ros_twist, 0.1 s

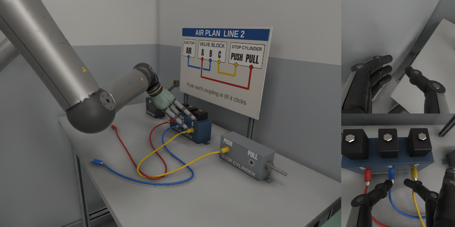R 603 -345 92, 49 -32 -81, -42 -90 10, 22, tips 0 -20 144, 23 94 137, 0 19 146, -23 92 138. L 577 275 214, 63 11 -77, 16 -99 -1, 24, tips 0 22 145, 23 -20 147, 0 -20 147, -23 -20 147. Base. Camera -153 -786 431, 80 50 -34, 53 -85 2

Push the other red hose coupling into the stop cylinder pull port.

right_twist: {linear: {x: 0.050, y: 0.187, z: 0.013}, angular: {x: -0.20, y: 0.14, z: 0.05}}
right_gripper: {position: 0.024}
right_thumb: {thumb_x: 0.000, thumb_y: -0.009, thumb_z: 0.009}
right_index: {index_x: 0.000, index_y: 0.014, index_z: -0.017}
right_middle: {middle_x: 0.000, middle_y: 0.000, middle_z: 0.000}
right_ring: {ring_x: 0.000, ring_y: 0.022, ring_z: -0.021}
left_twist: {linear: {x: 0.006, y: 0.005, z: -0.005}, angular: {x: 0.00, y: 0.00, z: 0.00}}
left_gripper: {position: 0.025}
left_thumb: {thumb_x: 0.000, thumb_y: 0.000, thumb_z: 0.000}
left_index: {index_x: 0.000, index_y: 0.000, index_z: 0.000}
left_middle: {middle_x: 0.000, middle_y: 0.000, middle_z: 0.000}
left_ring: {ring_x: 0.000, ring_y: 0.000, ring_z: 0.000}
cmd_vel: {linear: {x: 0.000, y: 0.000}, angular: {z: 0.00}}
